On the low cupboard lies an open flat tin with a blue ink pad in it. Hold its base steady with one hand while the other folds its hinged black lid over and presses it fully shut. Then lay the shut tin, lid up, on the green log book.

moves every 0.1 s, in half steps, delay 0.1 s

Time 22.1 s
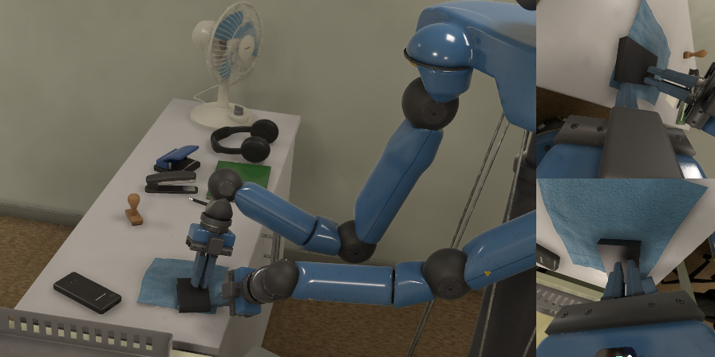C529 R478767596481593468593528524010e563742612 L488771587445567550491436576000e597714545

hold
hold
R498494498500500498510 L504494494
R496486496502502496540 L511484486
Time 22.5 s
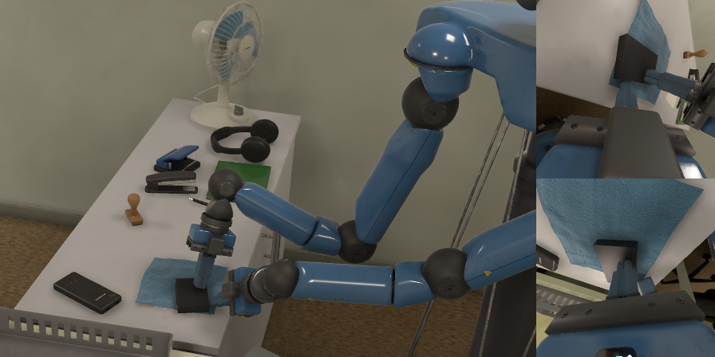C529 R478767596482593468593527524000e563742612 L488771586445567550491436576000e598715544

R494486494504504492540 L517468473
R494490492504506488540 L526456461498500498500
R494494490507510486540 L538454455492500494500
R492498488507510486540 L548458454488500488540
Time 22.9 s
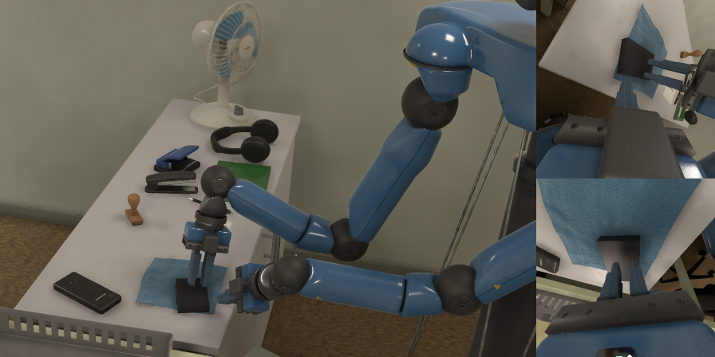C529 R476765594488595473596518520032e557740610 L494762579446569548489438578000e605723541

R490500488506510490540 L554464458487500483540
R490500490504510494540 L551470464485500483540
R494502494504508494540 L541480476489500486540
R496506496502506494540 L525488485492500492540
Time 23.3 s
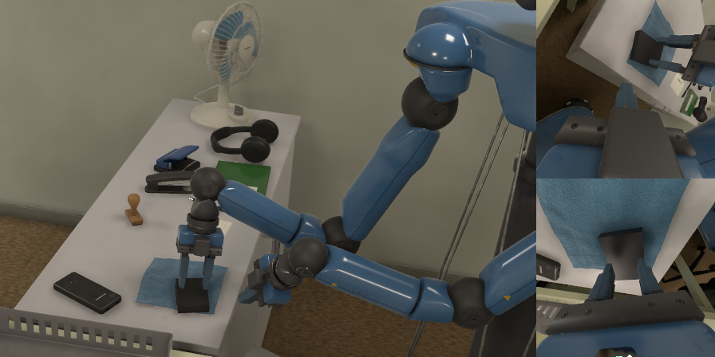C529 R475765592492597477598511514056e553738609 L505756571455579541483447583012e609726539

R498510496502502496538 L510496494496502496540
R500514498502500496500 L502500500498502498540
R502518500500498494500 L500498500500500500540
R504520502500498492500 L502498500500500500539
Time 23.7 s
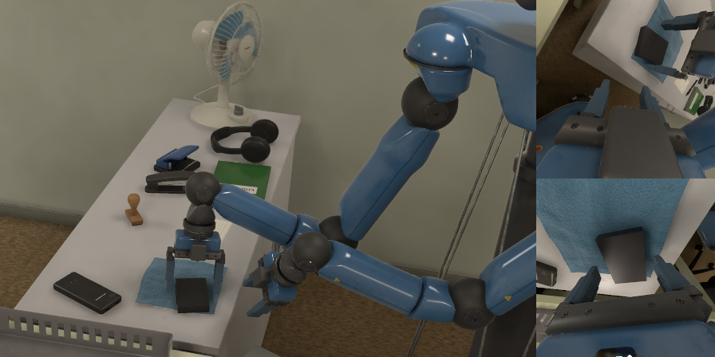C529 R474768591495598478599508513094e552738608 L506755570456581539482449584063e609726539

R502518502500498494500
R502514500500498496500 L500500500
R502508500
hold
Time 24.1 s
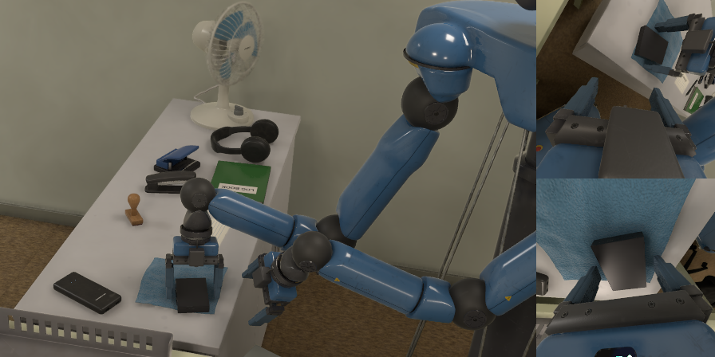C529 R475772591500598478599503515094e551738608 L506755570456581539482449584094e609727539

R500500500
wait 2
R498496500
R496494500502502500460
R498496500502502500460
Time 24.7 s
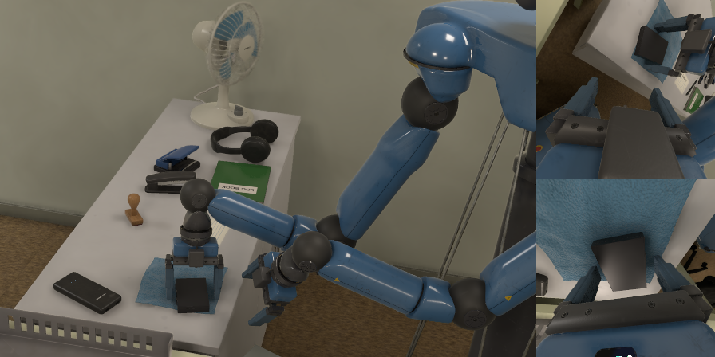C529 R475772591500598479599503515094e551738608 L506755570456581539482449584094e609727539

R500498500500500500460
hold
R500498500500500500460
R500500500500500500490
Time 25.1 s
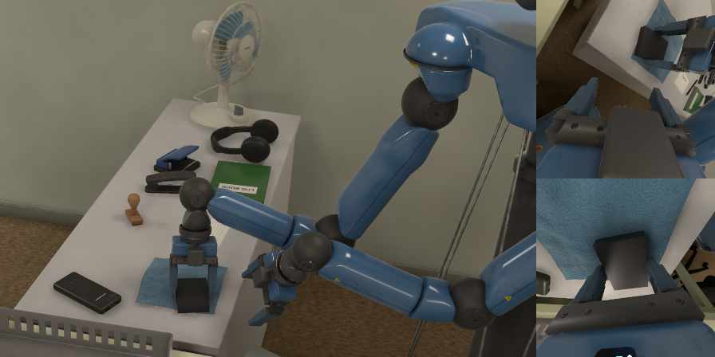C529 R474771591500598479599503514070e551737608 L506755570456581539482449584094e609727539

R500498502500500500490
R498488512500502504490
R495478526500502508500
R494476548500504508500
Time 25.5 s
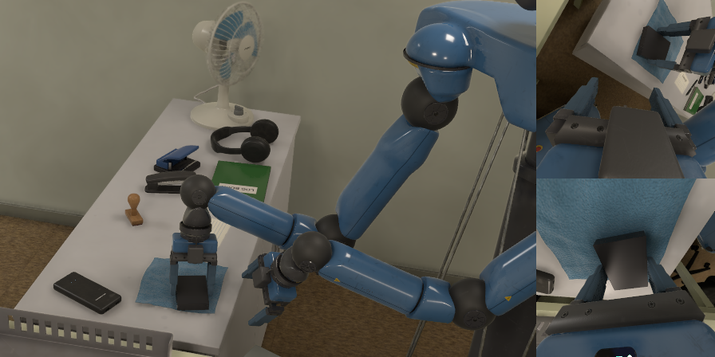C529 R474770593497598479599506513069e551737609 L506755570456581539482449584094e609727539

R491480570500506508500
R489486588500506508500
R488488598502506508500
R492490604504506506500
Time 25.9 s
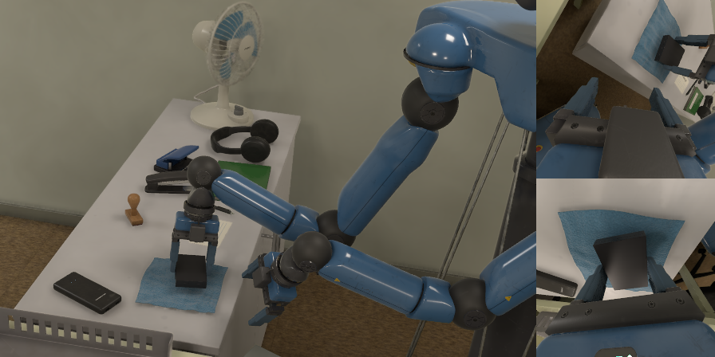C529 R472766610490597479599512509069e551738614 L506755570456581539482449584094e609727539

R496490606504508504500
R500492608504508502500
R502492608504506502500
R506492606504506502500
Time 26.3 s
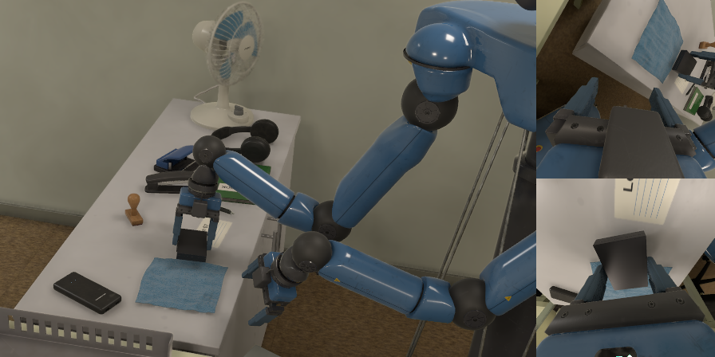C529 R471764637486597482599515504069e550736624 L506755570456581539482449584094e609727539

R508492604502506500500
R512494605502506498500
R516496607502506498500
R520496605502504498500
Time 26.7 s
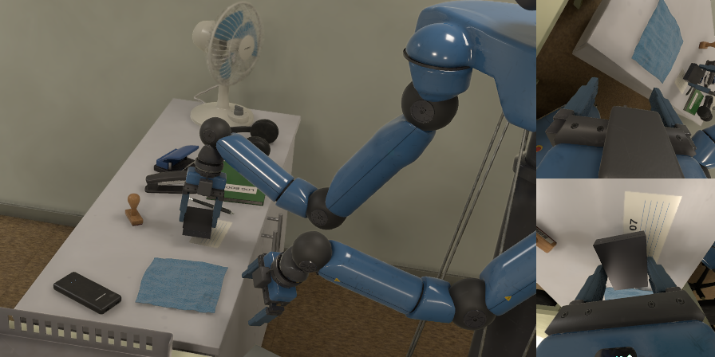C529 R473763660486598484599514499069e548732634 L506755570456581539482449584094e609727539

R524496603500504496500
R528498603500504494500
R530498601498504492500
R532498599496504490500
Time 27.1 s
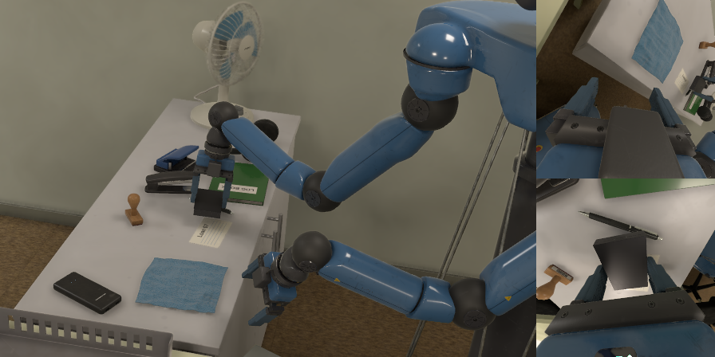C529 R479763683490598483600509496069e546726646 L506755570456581539482449584094e609727539

R536496597494504490500
R540496598494504494500
R542498598498504496500
R542500594500506498500
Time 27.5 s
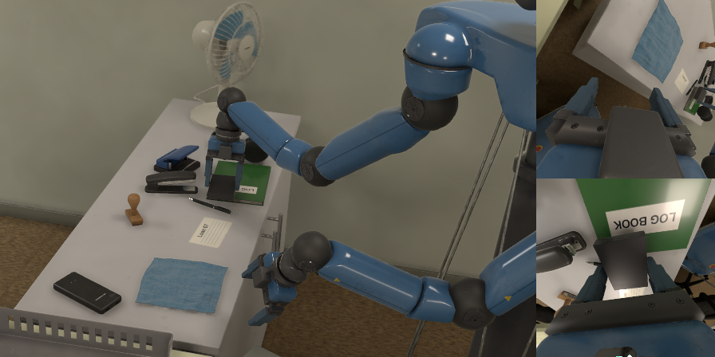C529 R487762703495598479600504494069e544719656 L506755570456581539482449584094e609727539

R541500588502506500500
R537506576502504500500 L500500500
R532514561
R522518541502502500500
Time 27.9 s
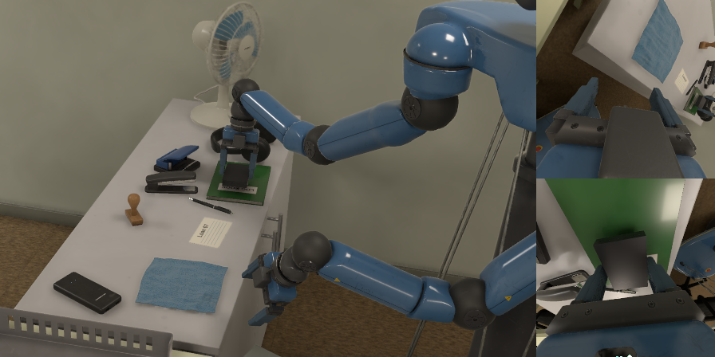C529 R496764722495598480599503490069e547709670 L506755570456581539482449584094e609726539

R511518522
R506516510
R502508504
R500502500
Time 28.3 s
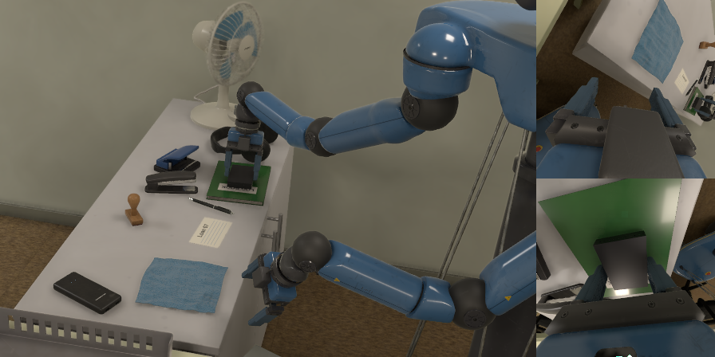C529 R498768726495598480599503489069e547707672 L506755570456581539482449584094e609726539

hold
hold
R500500500498500500525
hold
hold
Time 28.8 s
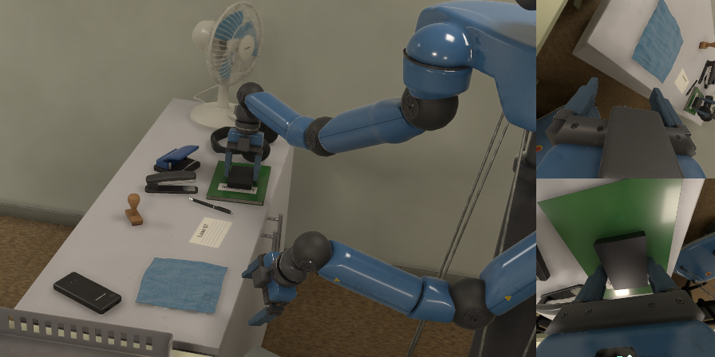C529 R498768726495598480599503489069e547706672 L506755570456581539482449584094e609726539

hold
hold
hold
R500484502
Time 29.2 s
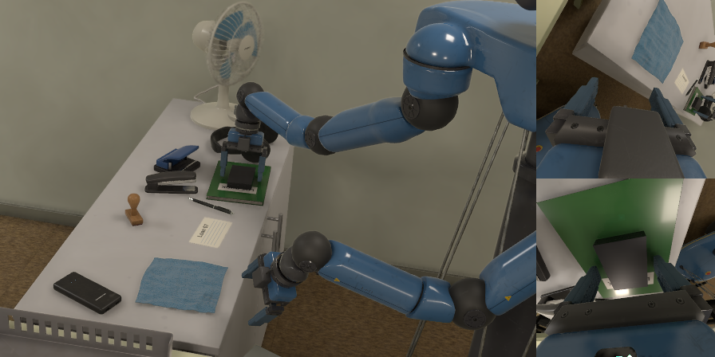C529 R498768726495598480599503489094e547706672 L506755570456581539482449584094e609726539

R502462506
R504442510
R505430514
R505432514
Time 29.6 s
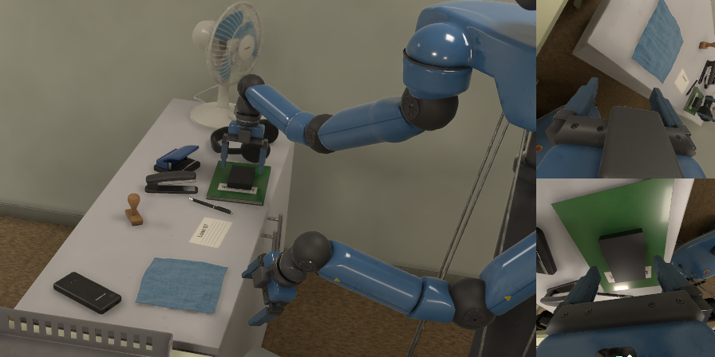C529 R498759727495598480599503489094e547704674 L506755570456581539482449584094e609726539

R506444512
R504464508500500500500
R500482504
R500494502
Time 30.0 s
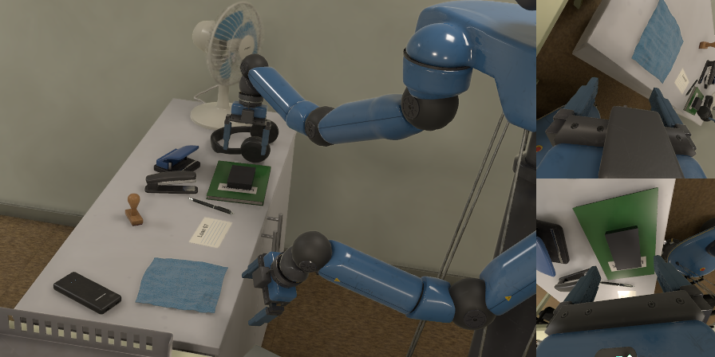C529 R499748730494598480599503489094e546701676 L506755570456581539482449584094e609726539

hold
hold
hold
hold
